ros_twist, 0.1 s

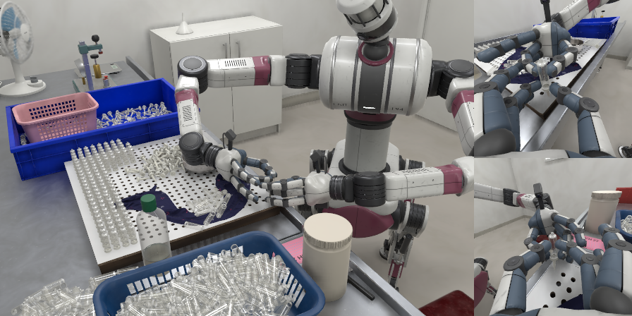R 677 -216 101, 22 97 -10, 98 -22 3, 5, tips 0 -12 144, 23 78 145, 0 11 146, -23 78 145. L 669 -197 70, -12 -98 -19, -98 15 -16, 12, tips 0 3 141, 23 -62 147, 0 -26 148, -23 -40 147. Camera 1611 30 676, -83 -29 -48, -31 95 -4

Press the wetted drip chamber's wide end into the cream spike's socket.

right_twist: {linear: {x: 0.000, y: 0.000, z: 0.000}, angular: {x: 0.00, y: 0.00, z: 0.00}}
right_gripper: {position: 0.000}
right_thumb: {thumb_x: 0.000, thumb_y: 0.000, thumb_z: 0.000}
right_index: {index_x: 0.000, index_y: 0.000, index_z: 0.000}
right_middle: {middle_x: 0.000, middle_y: 0.000, middle_z: 0.000}
right_ring: {ring_x: 0.000, ring_y: 0.000, ring_z: 0.000}
left_twist: {linear: {x: 0.000, y: 0.000, z: 0.000}, angular: {x: 0.00, y: 0.00, z: 0.00}}
left_gripper: {position: 0.000}
left_thumb: {thumb_x: 0.000, thumb_y: 0.000, thumb_z: 0.000}
left_index: {index_x: 0.000, index_y: 0.000, index_z: 0.000}
left_middle: {middle_x: 0.000, middle_y: 0.000, middle_z: 0.000}
left_ring: {ring_x: 0.000, ring_y: 0.000, ring_z: 0.000}
